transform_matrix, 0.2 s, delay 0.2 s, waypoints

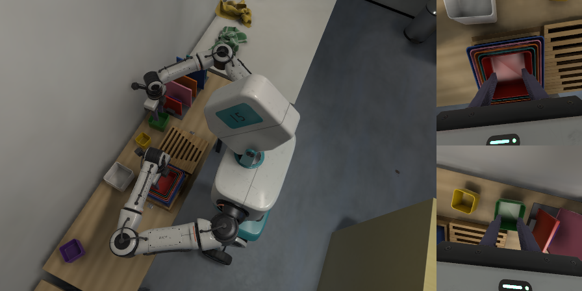R 537 -180 951, 0 0 -100, 5 -100 0, 39. L 374 105 941, -1 0 -100, -2 -100 0, 63. Base. Camera 94 427 2172, 9 -43 -90, -91 -39 10
right matrix: 0.999 0.050 -0.001 0.537 0.050 -0.999 -0.001 -0.180 -0.001 0.001 -1.000 0.951; gripper: 0.039
left matrix: 1.000 -0.019 -0.005 0.374 -0.019 -1.000 0.000 0.105 -0.005 0.001 -1.000 0.941; gripper: 0.063
base: 0.000 0.000 0.000

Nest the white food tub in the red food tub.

left matrix: 1.000 -0.018 -0.007 0.392 -0.018 -1.000 -0.002 0.110 -0.007 0.002 -1.000 0.978
